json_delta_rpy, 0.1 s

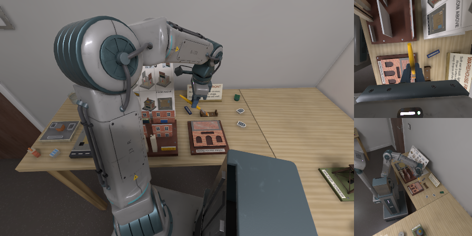R -8 -426 144, 14 -2 -99, 29 -96 5, 11. Base. Head -76 46. Camera -57 72 570, 17 -67 -72, -97 -24 0

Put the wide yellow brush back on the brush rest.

{"arm": {"position": {"x": -11.8, "y": -15.0, "z": -12.3}, "rotation": {"roll": -1.3, "pitch": 6.5, "yaw": -0.3}, "grip": 0.00}}
